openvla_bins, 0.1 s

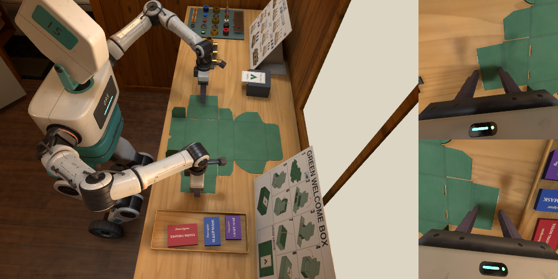R -44 181 1110, -3 52 86, -3 85 -52, 60. L -28 -213 1393, -3 64 76, -3 76 -64, 59. Base. Camera 1029, 2 -58 -81

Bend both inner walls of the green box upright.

128 128 129 128 128 128 119 128 129 128 128 128 128 118 128 128 128
